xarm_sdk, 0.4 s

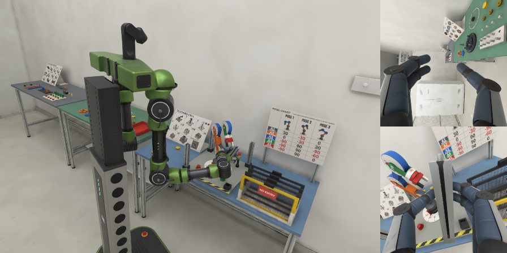R 558 -285 1102, 94 26 -24, 17 -92 -34, 22, tips 0 -20 144, 12 20 146, -12 20 146. L 180 660 1176, 22 97 -7, -2 -7 -100, 49, tips 0 34 146, 12 -33 146, -12 -32 146. Base. Camera -441 -1098 1842, 57 71 -41, 80 -60 6
right.set_servo_cartesian([557.9, -284.6, 1101.6, -124.7, -65.5, -42.0])
right.set_gripper_position(149)
right.move_thumb(0.0, -19.6, 144.2)
right.move_index(11.5, 19.5, 146.1)
right.move_middle(-11.5, 19.6, 145.8)
left.set_servo_cartesian([180.3, 659.5, 1176.0, -94.1, 0.1, -12.7])
left.set_gripper_position(333)
left.move_thumb(0.0, 34.0, 145.8)
left.move_index(11.5, -32.5, 146.4)
left.move_middle(-11.5, -32.5, 146.4)
base.move(0.0, 0.0, 0.0)

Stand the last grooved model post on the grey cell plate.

right.set_servo_cartesian([586.9, -261.5, 1033.7, -122.4, -84.0, -44.1])
right.set_gripper_position(50)
right.move_thumb(0.0, 8.8, 131.0)
right.move_index(11.5, -8.0, 133.3)
right.move_middle(-11.5, -7.8, 132.7)
left.set_servo_cartesian([180.3, 660.2, 1175.6, -94.2, 0.1, -12.7])
left.set_gripper_position(332)
left.move_thumb(0.0, 33.8, 145.4)
left.move_index(11.5, -32.8, 146.4)
left.move_middle(-11.5, -32.8, 146.5)
base.move(0.0, -0.1, 0.0)
